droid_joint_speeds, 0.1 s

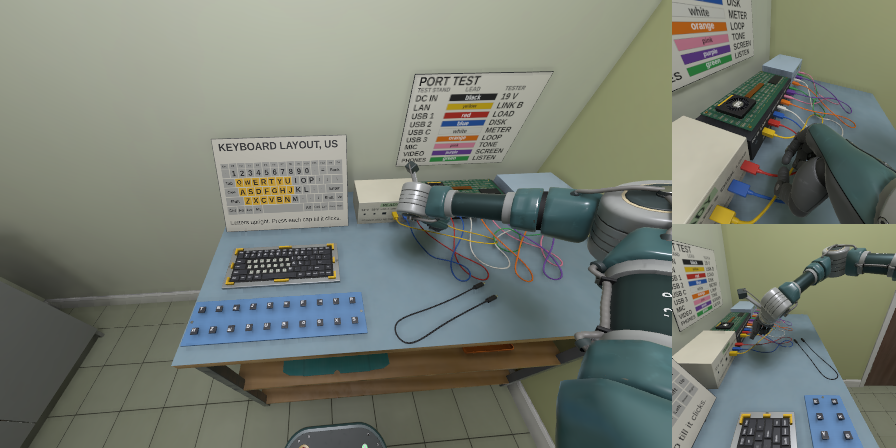R joints 98 49 -118 96 -131 83 -22, 624 -320 82, 47 0 -88, -1 -100 -1, 0, tips 17 37 107, 19 57 108, 6 43 74, -10 40 66, -22 39 59. Torso joints 669. Base. Head -4 45. Camera 134 -10 573, 70 -5 -71, -7 -100 0

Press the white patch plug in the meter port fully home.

[0.00, 0.00, 0.00, 0.00, 0.00, 0.00, 0.00, 1.00, 0.000, 0.000, 0.000, 0.000, 0.000, 0.000, 0.000, 0.000, 0.000, 0.000, 0.000, 0.000, 0.000, 0.000, 0.000, 0.000, 0.000, 0.000, 0.00, 0.00, 0.00]
